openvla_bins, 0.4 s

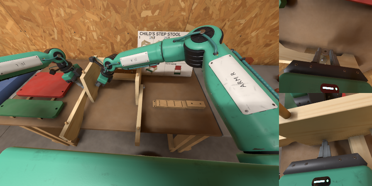R -257 -54 636, -61 46 64, 7 -78 63, 0. L -353 -54 654, 31 62 72, 7 -77 63, 29. Base. Camera 538, 0 -63 -77

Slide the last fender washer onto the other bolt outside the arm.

128 128 128 128 128 128 0 128 128 128 128 128 128 0 128 128 128
